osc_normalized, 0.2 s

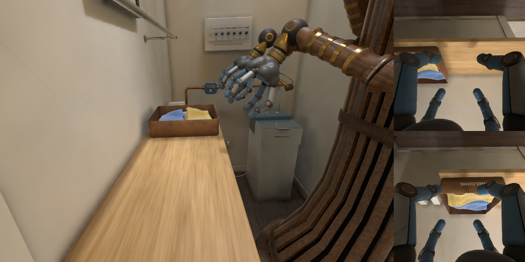R 394 -360 1028, 59 0 -81, 57 71 42, 109, tips 0 -64 179, 64 0 179, 0 65 179, -64 0 179. L 392 -86 1027, 59 1 -81, -57 71 -41, 109, tips 0 64 179, 65 0 179, 0 -64 179, -64 0 179. Base. Camera 534 632 1202, 3 -93 -36, -100 -2 -3

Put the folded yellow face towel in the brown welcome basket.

done
